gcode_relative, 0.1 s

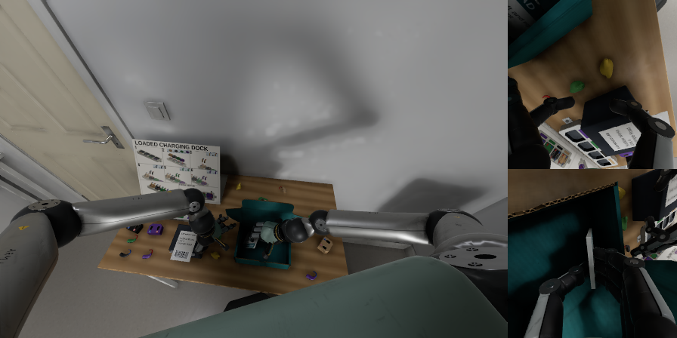R 393 -98 881, 33 47 -82, 48 67 57, 1, tips 0 -10 144, 23 9 146, 0 9 145, -23 9 146. L 420 83 872, 8 2 -100, -58 82 -3, 47, tips 0 33 129, 23 -103 129, 0 -32 130, -23 -103 129. Base. Head -14 50. Camera 129 -20 1648, 62 -15 -77, -24 -97 0

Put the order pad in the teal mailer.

T1 G91 G1 X-2.5 Y-4.0 Z-5.3 A-1.0 B0.7 C0.0 S2.0
T1 M100 (thumb) 0.0 -2.5 0.5
T1 M100 (index) 0.0 2.1 0.5
T1 M100 (middle) 0.0 2.0 0.5
T1 M100 (ring) 0.0 2.0 0.5
T2 G91 G1 X0.0 Y0.0 Z0.0 A0.0 B0.0 C0.0 S47.7
